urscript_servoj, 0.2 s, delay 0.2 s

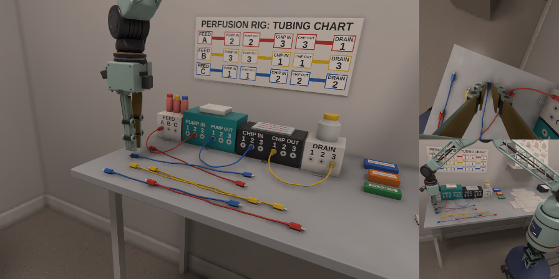R joints 22 58 74 0 48 -35, 918 -353 53, 0 0 -100, 24 -97 0, 19. Torso joints 164. Base. Camera 358 259 343, 42 -85 -32, -89 -46 6
servoj([0.3770, 1.0196, 1.2881, -0.0060, 0.8322, -0.6103])
rq_move(228)
set_torso([0.164])
set_base([0.000, 0.000, 0.0000])

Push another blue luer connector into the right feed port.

servoj([0.3858, 1.0300, 1.3219, -0.0038, 0.7912, -0.5903])
rq_move(217)
set_base([0.000, 0.000, -0.0001])
